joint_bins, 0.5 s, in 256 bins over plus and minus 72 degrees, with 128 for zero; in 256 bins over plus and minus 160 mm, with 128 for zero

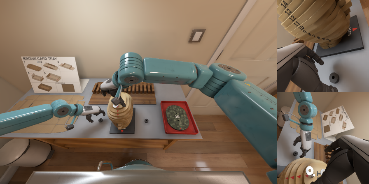R joints 85 8 -80 107 61 -71 39, 384 117 275, 0 0 -100, 51 86 0, 72, tips 15 -12 123, 15 106 124, 6 44 74. L joints 55 69 -84 107 79 -29 -21, 399 264 57, 0 0 -100, -58 82 0, 43, tips 15 -7 125, 15 -86 126, 6 -43 75. Torso joints 369. Base. Head 0 49. Camera 126 0 622, 66 0 -75, 0 -100 0

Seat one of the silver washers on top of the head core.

124 128 125 128 124 130 128 125 128 143 125 128 116 129 128 128 128 128 128 128 128 128 128 128 114 128 128 128 128 128 128 128 128 128 128 128 128 128 128 128
